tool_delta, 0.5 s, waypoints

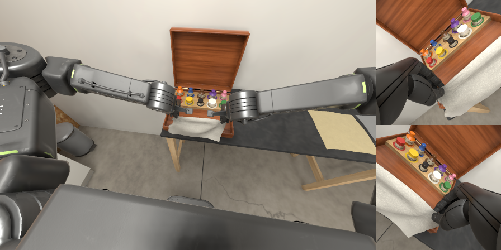R 142 419 308, -1 100 -7, 14 7 99, 0, tips 13 38 102, 15 49 105, 3 48 105, -10 43 102, -23 44 92. L -48 418 335, -1 100 -7, -14 -7 -99, 0, tips 12 -39 101, 16 -48 106, 3 -46 104, -11 -41 102, -23 -43 92. Base. Head 8 55. Camera 1424, 0 82 57, 100 0 0

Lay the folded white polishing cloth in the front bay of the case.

R502623595508500500500t504520490i501484494m501493497r500501500l500501500 L499378596492500500500t504480489i501518493m501505497r500500500l500500500 B500500500
